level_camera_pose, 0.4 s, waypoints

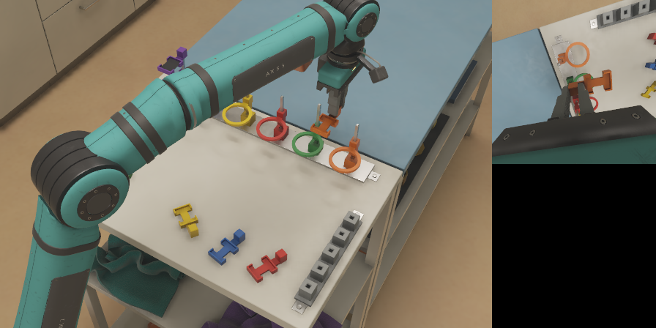R 176 903 972, -1 100 0, -55 0 -84, 16. Camera 1089, -1 74 67, 100 1 0
R544726493499600500445500416016

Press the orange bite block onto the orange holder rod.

R556725491500600500447500415000
